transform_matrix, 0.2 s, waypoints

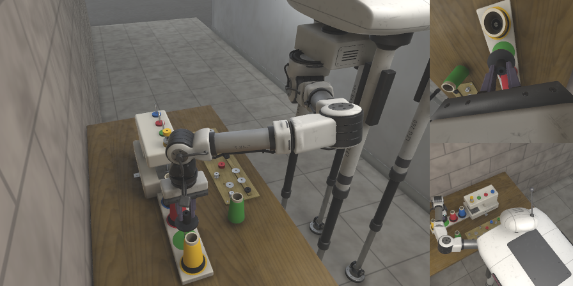R 721 227 127, 0 0 -100, 100 -1 0, 22. Base. Camera 846 795 775, -28 -76 -58, -94 34 0
matrix: 0.011 1.000 0.004 0.721 1.000 -0.011 0.002 0.227 0.002 0.004 -1.000 0.127; gripper: 0.022
base: 0.000 0.000 0.000

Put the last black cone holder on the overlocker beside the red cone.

matrix: 0.009 1.000 0.007 0.728 1.000 -0.009 0.002 0.224 0.002 0.007 -1.000 0.120; gripper: 0.000
